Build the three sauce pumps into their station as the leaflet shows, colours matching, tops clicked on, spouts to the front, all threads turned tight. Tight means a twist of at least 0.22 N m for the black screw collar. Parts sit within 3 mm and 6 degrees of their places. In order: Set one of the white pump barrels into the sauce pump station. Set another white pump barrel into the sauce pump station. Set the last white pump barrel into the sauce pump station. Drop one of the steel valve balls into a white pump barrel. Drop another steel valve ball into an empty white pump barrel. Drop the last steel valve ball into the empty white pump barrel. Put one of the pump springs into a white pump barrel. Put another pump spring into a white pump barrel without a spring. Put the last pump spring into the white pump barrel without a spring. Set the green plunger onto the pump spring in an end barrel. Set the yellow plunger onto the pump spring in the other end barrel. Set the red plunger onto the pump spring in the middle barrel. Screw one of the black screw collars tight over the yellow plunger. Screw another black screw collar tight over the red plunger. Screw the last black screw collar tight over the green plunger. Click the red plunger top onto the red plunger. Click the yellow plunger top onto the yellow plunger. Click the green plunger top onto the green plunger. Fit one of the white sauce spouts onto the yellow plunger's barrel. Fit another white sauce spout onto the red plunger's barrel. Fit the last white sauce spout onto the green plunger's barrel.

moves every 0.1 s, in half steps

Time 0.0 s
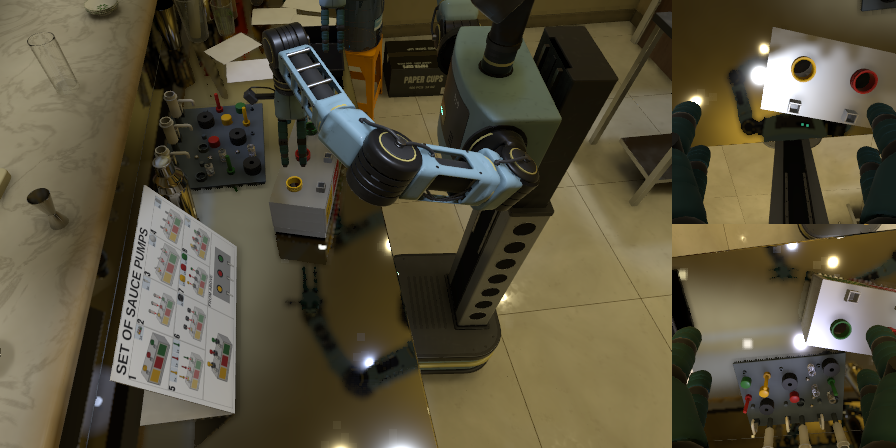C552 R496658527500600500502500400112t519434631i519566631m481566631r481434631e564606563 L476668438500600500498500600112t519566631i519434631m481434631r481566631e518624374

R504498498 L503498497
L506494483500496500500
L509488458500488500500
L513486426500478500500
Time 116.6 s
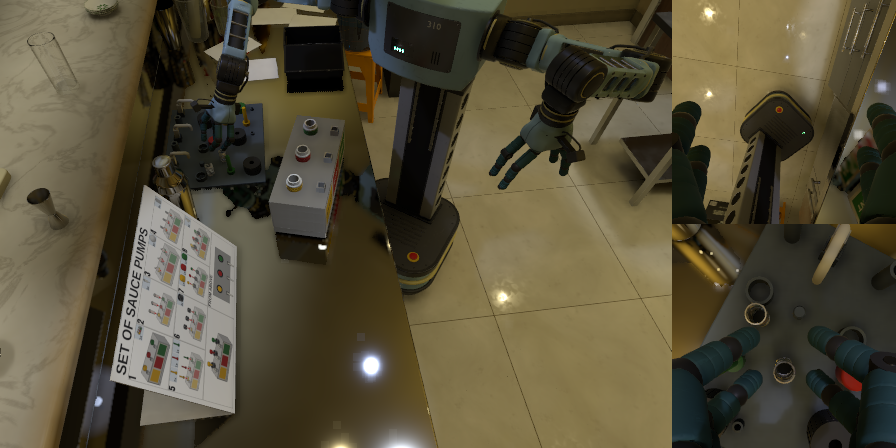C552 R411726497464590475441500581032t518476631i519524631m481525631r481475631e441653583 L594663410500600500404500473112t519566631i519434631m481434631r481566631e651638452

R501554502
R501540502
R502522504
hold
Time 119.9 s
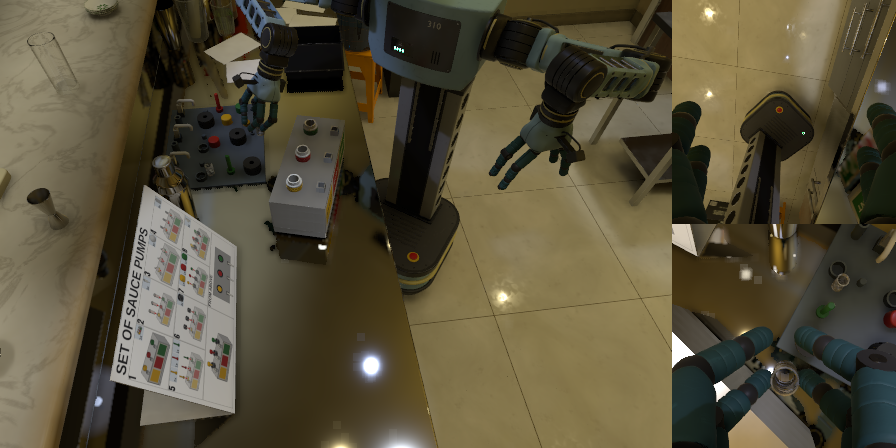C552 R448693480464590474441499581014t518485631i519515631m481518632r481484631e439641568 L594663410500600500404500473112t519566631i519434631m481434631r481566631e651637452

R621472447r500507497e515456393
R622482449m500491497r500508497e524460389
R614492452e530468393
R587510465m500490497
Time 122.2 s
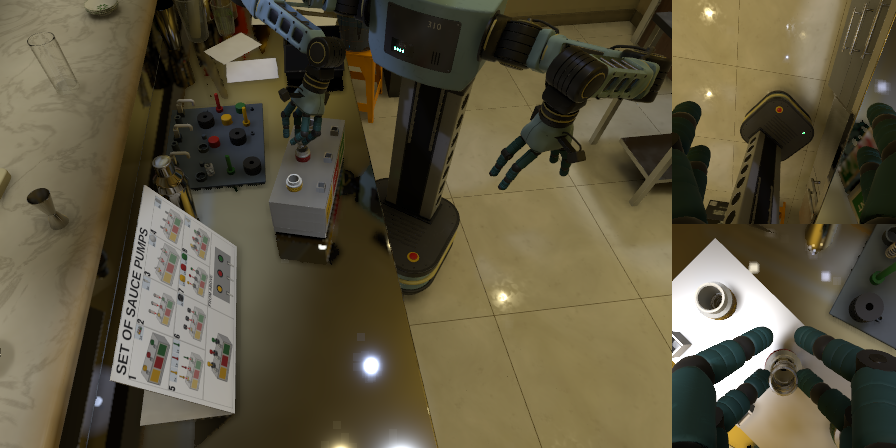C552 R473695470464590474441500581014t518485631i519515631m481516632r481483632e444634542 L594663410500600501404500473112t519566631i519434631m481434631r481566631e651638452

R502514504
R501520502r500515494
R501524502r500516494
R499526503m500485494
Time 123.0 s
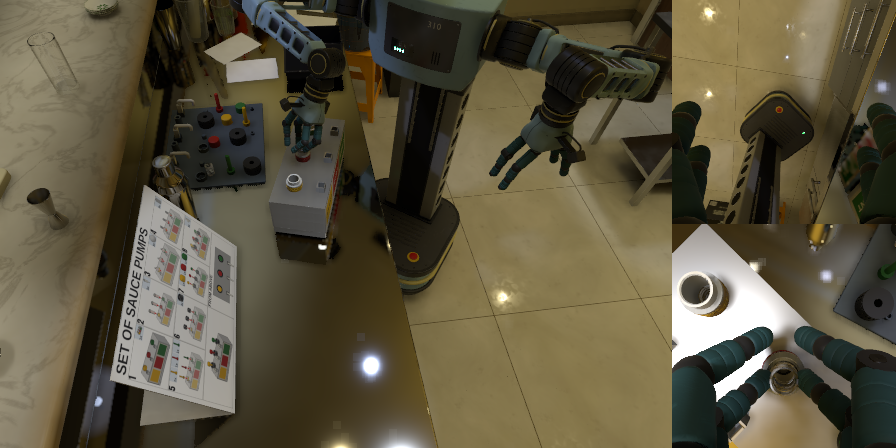C552 R473702470464590475441500581014t518485631i519515631m481516631r481484631e444637541 L594663410500600501404500473112t519566631i519434631m481434631r481566631e651638452

hold
Rr500517493
Rm500484493
Rt500497500i500503500m500486493r500515493
Rt500491500i500509500m500494495r500507495
Rt500491500i500509500m500495495r500506495
Rm500496496r500504495
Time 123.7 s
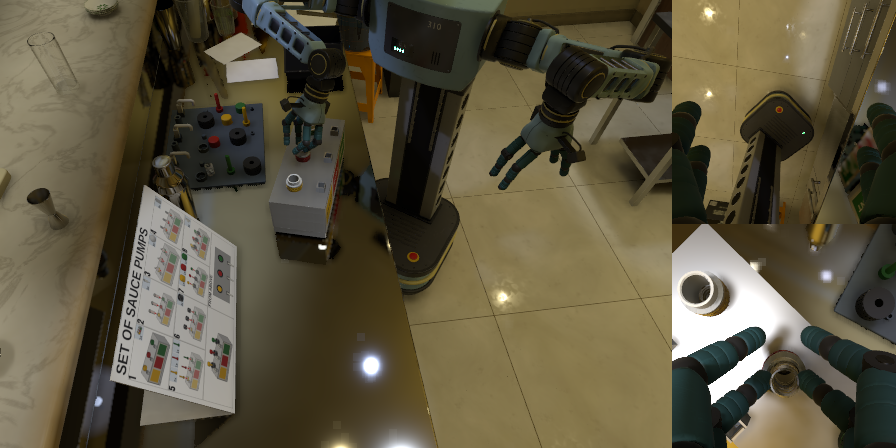C552 R474702470464590474441500581027t518478631i519521631m481518630r481484630e444637541 L594663410500600501404500473112t519566631i519434631m481434631r481566631e651638452

Rm500497497r500503497
Rm500498498r500501498
Rm500499499r500500499
Rm500500501r500499500
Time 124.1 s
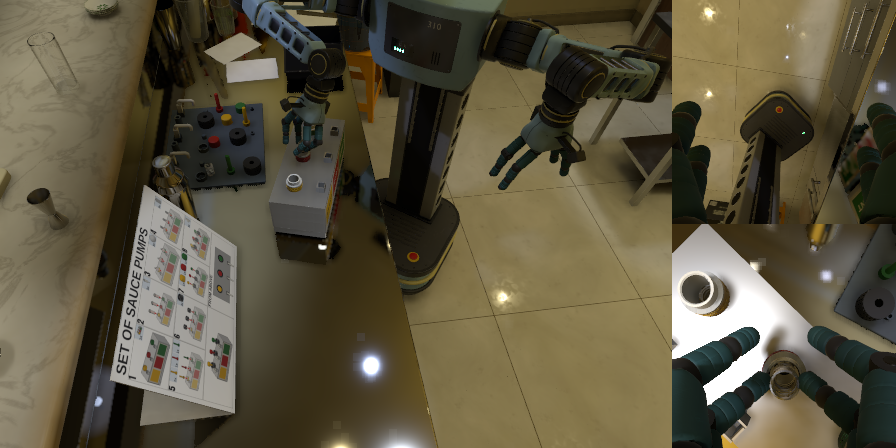C552 R474702470464590474441500581033t518475631i519524631m481518628r481482628e444637541 L594663410500600501404500473112t519566631i519434631m481434631r481566631e651638452

Rm500502501r500498501
Rm500503502r500497502
Rm500504502r500496502
Rm500504502r500495502
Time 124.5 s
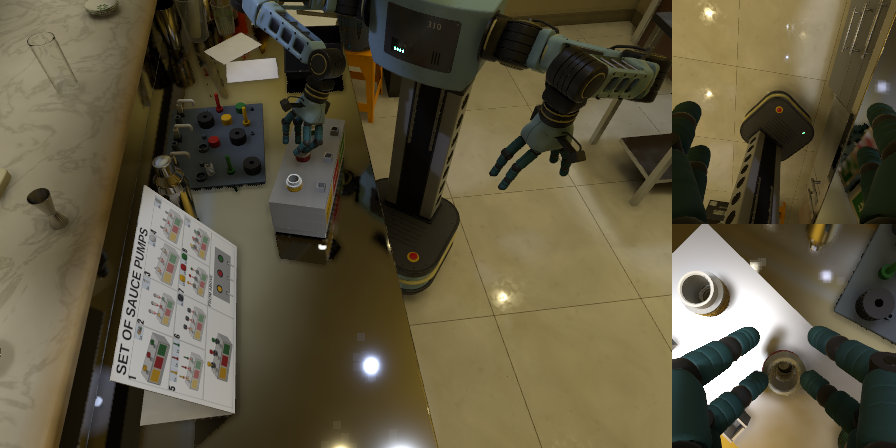C552 R474702470464590474441500581033t518475631i519524631m481521630r481480629e444637541 L594663410500600501404500473112t519566631i519434631m481434631r481566631e651638452

Rm500504501
Rr500497501
hold
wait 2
R499496503
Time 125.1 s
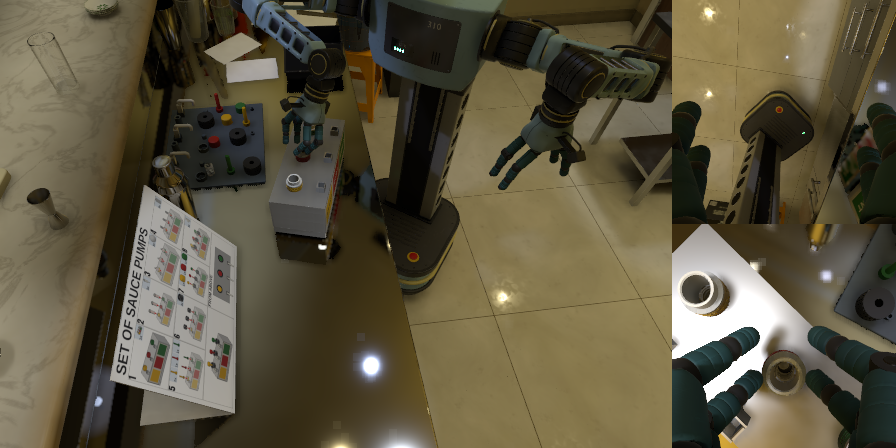C552 R474702470464590474441500581033t518475631i519524631m481524631r481476631e444637541 L594663410500600501404500473112t519566631i519434631m481434631r481566631e651638452

R499474503
R493454505500502500500
R460452512501510497500
R421464519502518495500
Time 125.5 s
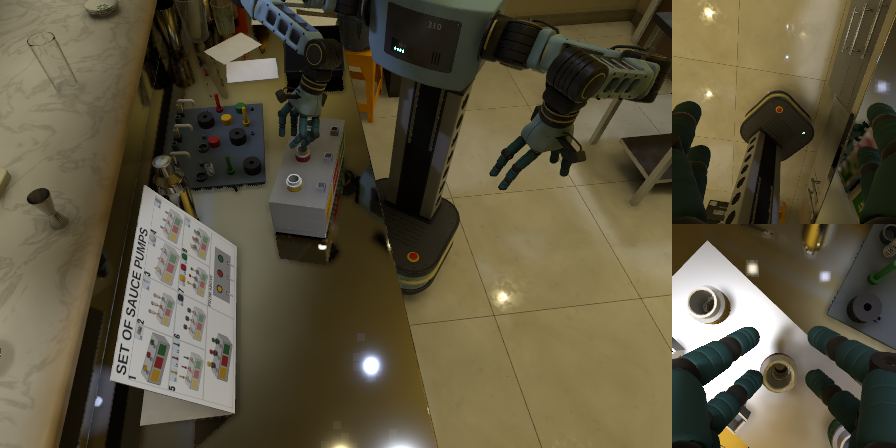C552 R470695470464590476444500583033t518475631i519524631m481524631r481476631e444636543 L595663410500600501404500473112t519566631i519434631m481434631r481566631e651638452

R389484525502524495500
R376498529502526495500e482514563
R371508528504526494500e486514557
R373514528504526494500e490514549
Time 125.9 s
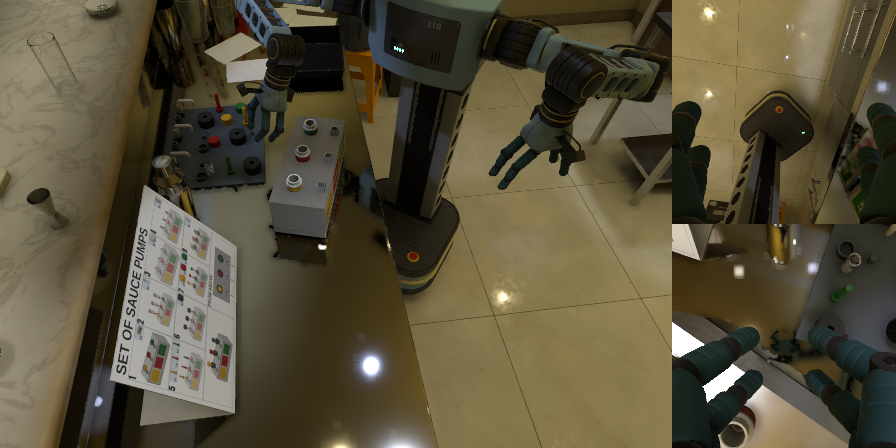C552 R448695475465592483457500590033t518475631i519524631m481524631r481476631e440638555 L594663410500600501404500473112t519566631i519434631m481434631r481566631e651638452

R373520528502526495500
R376524529502526495500
R376532529502528495500
R378538528502526495500
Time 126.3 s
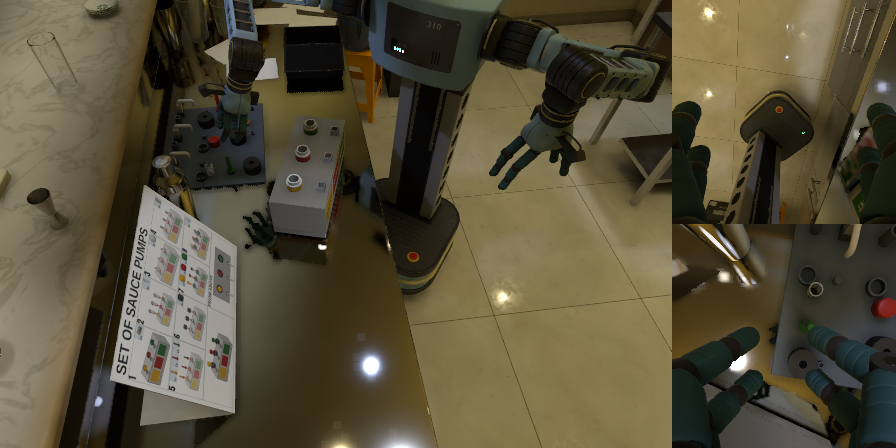C552 R426700480467594490472500596033t518475631i519524631m481524631r481476631e439641561 L594663410500600500404500473112t519566631i519434631m481434631r481566631e651638452

R381546526500526496500
R388556526501524497500
R401572523501522497500
R421582519499516498500
